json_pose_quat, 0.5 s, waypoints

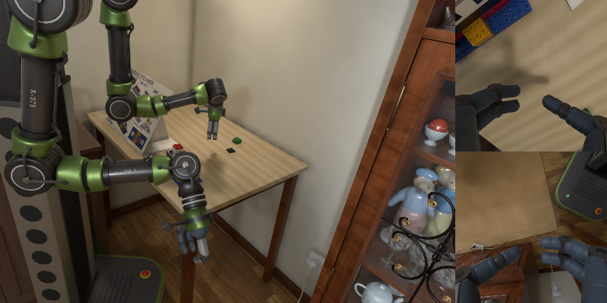R 370 -278 59, -1 -12 -99, -51 86 -10, 25, tips 0 -22 130, 12 20 130, -12 20 130. L 403 343 103, 0 -1 -100, 7 100 -1, 29, tips 0 24 129, 12 -23 131, -12 -22 131. Base. Camera 384 -860 698, 7 87 -48, 99 -2 11
{"right": {"position": [0.370, -0.278, 0.059], "rotation": [0.019, 0.262, -0.963, 0.055], "gripper": 0.025, "thumb": [0.000, -0.022, 0.130], "index": [0.012, 0.020, 0.130], "middle": [-0.012, 0.020, 0.130]}, "left": {"position": [0.403, 0.343, 0.103], "rotation": [0.000, 0.037, 0.999, -0.003], "gripper": 0.029, "thumb": [0.000, 0.024, 0.129], "index": [0.012, -0.023, 0.131], "middle": [-0.012, -0.022, 0.131]}, "base": [0.000, 0.000, 0.000]}

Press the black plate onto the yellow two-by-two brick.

{"right": {"position": [0.370, -0.278, 0.058], "thumb": [0.000, -0.022, 0.129]}, "left": {"position": [0.494, 0.418, 0.049], "rotation": [-0.002, -0.278, 0.961, 0.000], "middle": [-0.012, -0.023, 0.131]}}
